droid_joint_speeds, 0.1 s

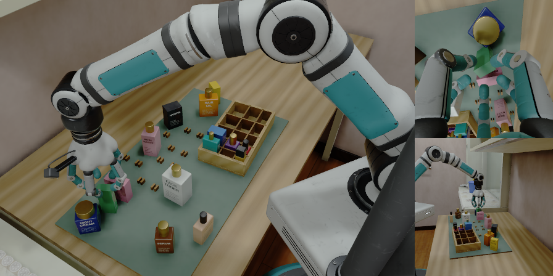R joints -58 37 83 0 59 85, 388 521 880, 0 0 -100, 89 -46 0, 44, tips 0 -30 146, 28 -9 146, 17 25 146, -17 24 146, -29 -9 146. Torso joints 581. Base. Camera -215 538 1545, 66 -31 -69, -42 -91 1

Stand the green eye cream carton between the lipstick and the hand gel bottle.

[0.01, 0.10, 0.00, 0.00, -0.10, -0.01, 0.72, 0.000, 0.000, 0.000, 0.000, 0.000, 0.000, 0.000, 0.000, 0.000, 0.000, 0.000, 0.000, 0.000, 0.000, 0.000, -0.001, 0.000, 0.000, 0.00]
